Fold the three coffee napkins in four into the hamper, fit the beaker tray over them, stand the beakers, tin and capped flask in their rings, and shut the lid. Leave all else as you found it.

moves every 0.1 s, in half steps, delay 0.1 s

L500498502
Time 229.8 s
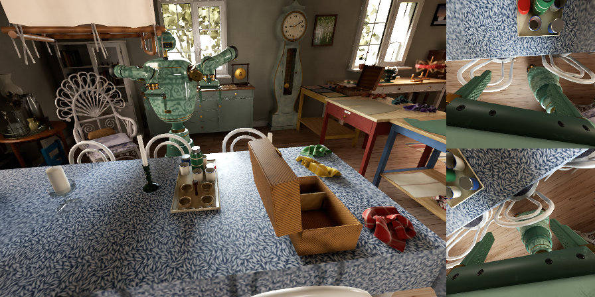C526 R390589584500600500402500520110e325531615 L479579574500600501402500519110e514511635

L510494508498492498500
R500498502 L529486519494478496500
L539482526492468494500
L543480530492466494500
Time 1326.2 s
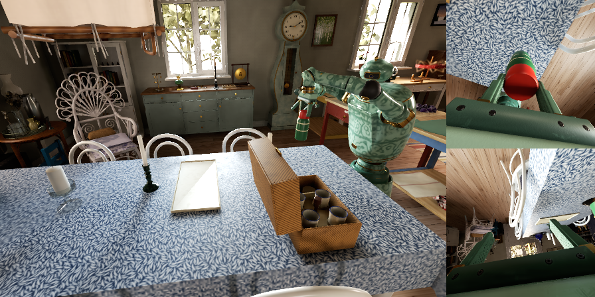C526 R632614632426564480526500403109e697578711 L617596551500600500474500597058e675553507

B501505498
B501505498
B500505497
B500505496
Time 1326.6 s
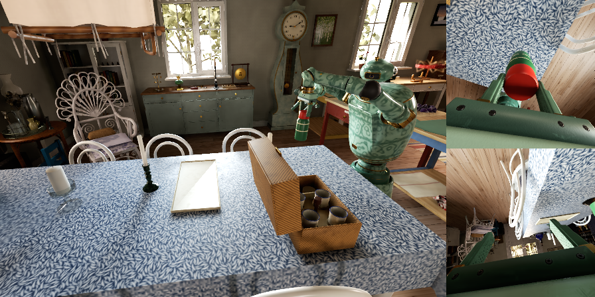C526 R632614631426564480525500403109e697578710 L617597550500600500475500597058e674553506

B500506497
B500506497
B501505497
B501505497
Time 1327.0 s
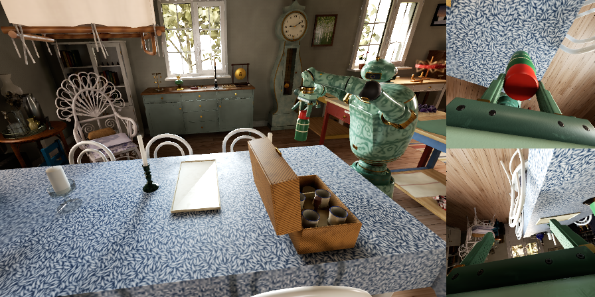C526 R633614629426564481524500403109e698578708 L617597549500600500476500597058e673553505

B500506497
B500506497
B500505497
B500505497
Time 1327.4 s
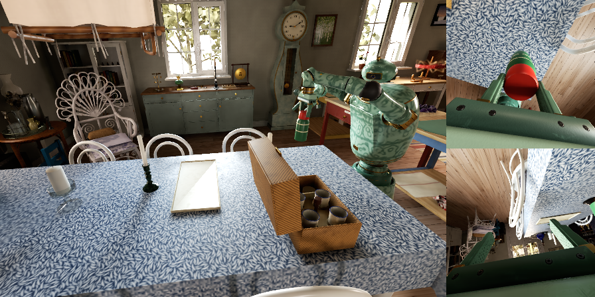C526 R633614628426564482524500403109e699578706 L616596547500600500477500597058e672553503

B501505497
B501505497
B500504497
B500504497
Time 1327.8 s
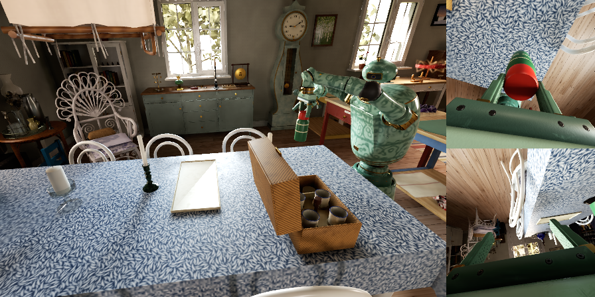C526 R633614627425564483523500403109e700578704 L615597547500600500478500598058e671553502

B500504498
B500504498
B500504498
B501503498
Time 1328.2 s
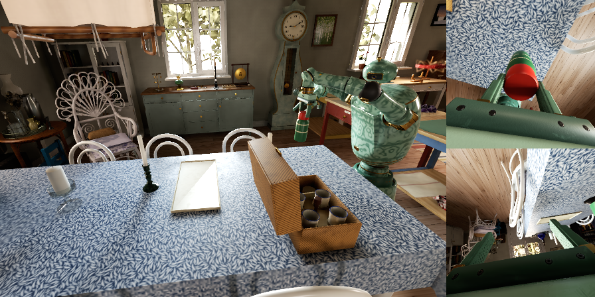C526 R634614627425564483522500402109e701578704 L615597546500600500478500598058e671553501

B501503498
hold
B500502499
hold
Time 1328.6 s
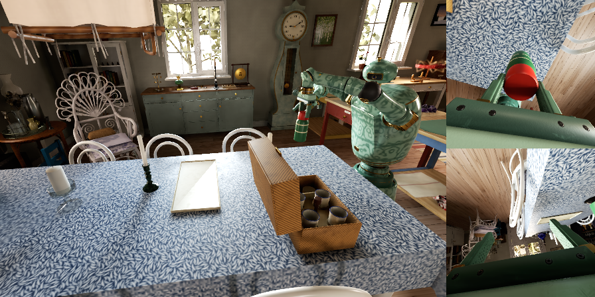C526 R634614626425564483522500402109e701578702 L615596546500600500479500598058e670553500

B500501499
B500501499
hold
hold
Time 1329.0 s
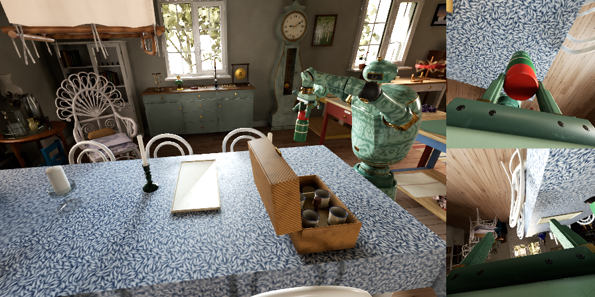C526 R634614626425564484521500402109e702578702 L615596546500600500479500598058e670553500

hold
B500501500
hold
B500502499
hold
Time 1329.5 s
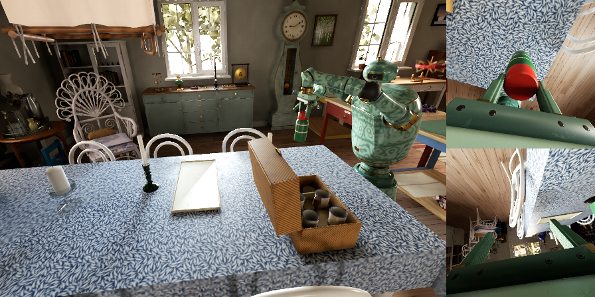C526 R634614626425564484521500402109e702578702 L615596546500600500479500598058e670553500

B500502499
B500503498
B500503498
B500503498
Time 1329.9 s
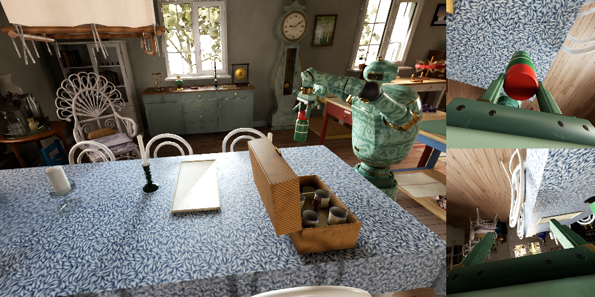C526 R634614625425564484521500402109e702578701 L615596545500600500480500598058e669553499

B500504498
B500504498
B501504498
B501504497
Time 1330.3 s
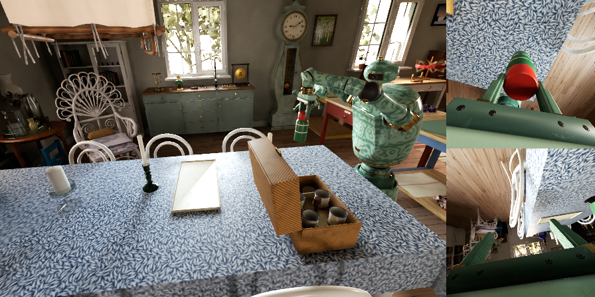C526 R634614625425564484520500402109e703578700 L614596545500600500480500598058e669553498

B500505497
B500505497
B500505497
B500505497
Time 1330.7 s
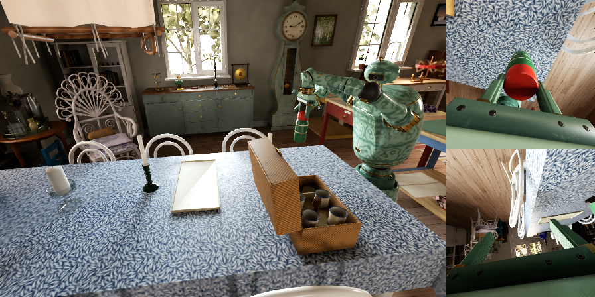C526 R634614624425564485519500402109e703578699 L614596544500600500481500598058e668553497

B501505497
B501506497
B500506497
B500505497
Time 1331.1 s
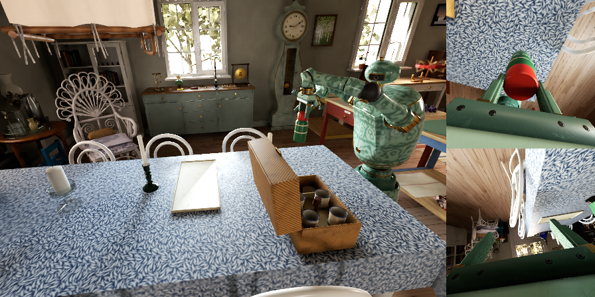C526 R634614623425564486518500402109e704578696 L613597543500600500482500598058e667553495

B500505497
B500506497
B501506497
B501505497
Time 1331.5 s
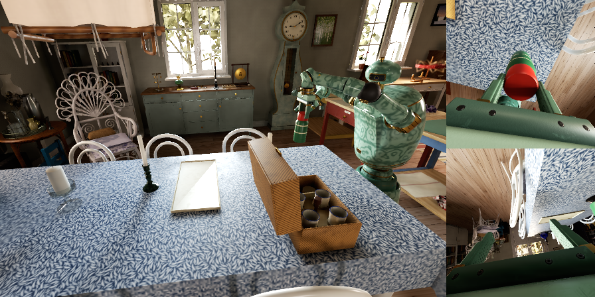C526 R635614621425564486518500402109e705578695 L613596542500600500483500599058e666553494

B500505497
B500505497
B500505497
B500505497
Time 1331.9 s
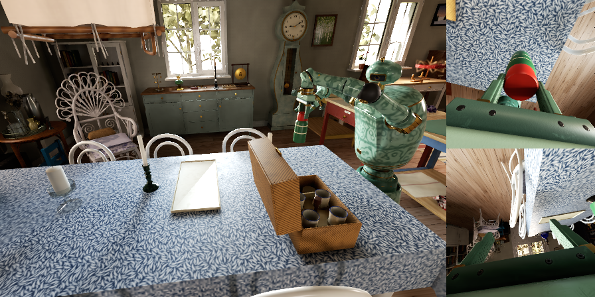C526 R635614620424564487517500401109e706578693 L612596541500600500484500599058e665553493

B501504497
B501504498
B500504498
B500504498
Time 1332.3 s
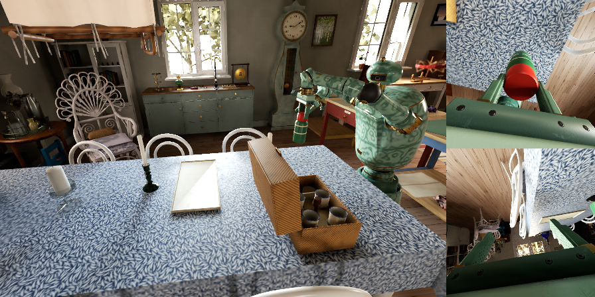C526 R635614620424564488516500401109e707578692 L611596541500600500484500599058e664553492

B500503498
B500503498
B500503499
B500502499
